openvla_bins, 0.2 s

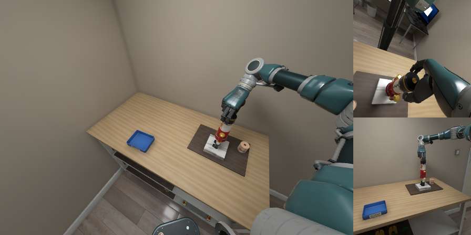R 258 -4 567, 0 70 72, -78 45 -44, 65, tips 15 7 124, 24 86 125, 6 86 125, -10 41 63, -22 39 57. Base. Camera 713, 0 -69 -72

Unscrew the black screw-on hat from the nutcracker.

127 128 128 129 184 185 173 128 128 128 128 128 128 128 128 128 128 128 129 128 128 129 128 128 128
